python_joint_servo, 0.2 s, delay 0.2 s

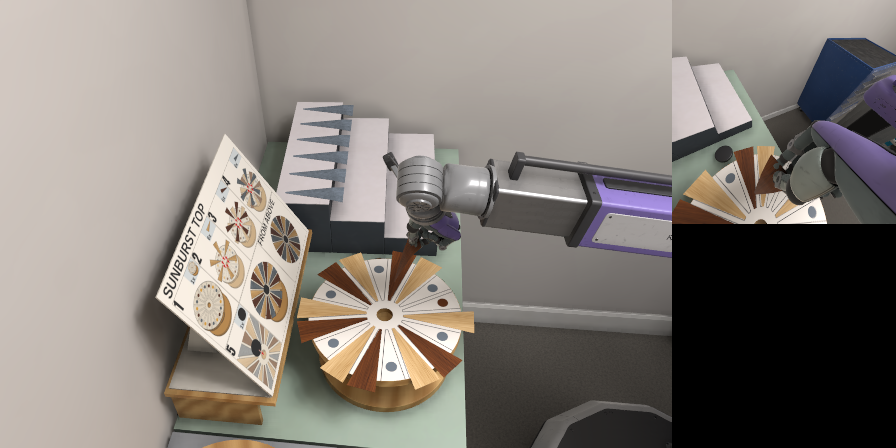R joints -5 100 115 -25 -110 152, 633 -43 284, 40 -10 -91, -79 -54 -28, 0, tips 14 43 121, 23 57 122, 4 50 123, -8 28 65, -17 31 56. Torso joints 691. Base. Camera 642 775 1109, 12 -71 -69, -99 -13 -4
arm.servo_j([-0.082, 1.745, 0.115, -0.428, -1.924, 2.653])
arm.gripper.move(0.000)
arm.move_thumb(0.014, 0.043, 0.121)
arm.move_index(0.023, 0.057, 0.122)
arm.move_middle(0.004, 0.050, 0.123)
arm.move_ring(-0.008, 0.028, 0.065)
arm.move_little(-0.017, 0.031, 0.056)
torso.move(0.691)
base.move(0.000, 0.000, 0.000)

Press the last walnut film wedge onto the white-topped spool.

arm.servo_j([-0.153, 1.703, 0.095, -0.412, -1.912, 2.718])
arm.move_thumb(0.013, 0.054, 0.117)
arm.move_index(0.022, 0.051, 0.120)
arm.move_middle(0.005, 0.041, 0.118)
arm.move_ring(-0.008, 0.028, 0.064)
arm.move_little(-0.017, 0.031, 0.057)
